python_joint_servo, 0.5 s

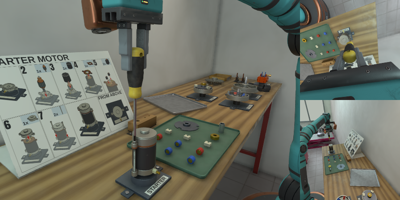R joints -42 10 68 0 102 61, 561 456 289, 0 0 -100, 32 95 0, 30. Camera 387 825 339, 34 -90 -29, -93 -36 3
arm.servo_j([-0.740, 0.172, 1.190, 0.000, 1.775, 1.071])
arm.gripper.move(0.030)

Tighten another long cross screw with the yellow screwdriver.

arm.servo_j([-0.740, 0.167, 1.200, -0.002, 1.770, 2.305])
arm.gripper.move(0.023)
